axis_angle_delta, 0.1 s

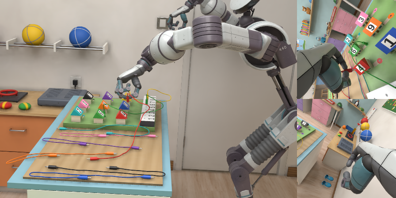R 523 -456 402, -1 0 -100, 100 0 -1, 8, tips 24 38 133, 27 78 136, 8 54 93. L 714 365 157, -9 54 -84, -99 -17 0, 0, tips 24 -44 133, 27 -70 135, 9 -55 80. Base. Camera 457 2134 688, 8 -96 -28, -99 -10 5

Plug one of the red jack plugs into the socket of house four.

right position: 0.0 0.0 0.0; rotation: 0.98 -0.20 0.10 0.1; gripper: 0.8; thumb: 0.0 0.1 -0.1; index: 0.0 0.0 0.0; middle: 0.0 0.0 -0.1
left position: 1.6 -3.9 -2.0; rotation: 0.57 0.04 -0.82 6.3; thumb: 0.0 -0.4 -0.1; index: 0.0 0.3 -0.2; middle: 0.0 0.0 0.0
base: 0.0 0.0 0.0
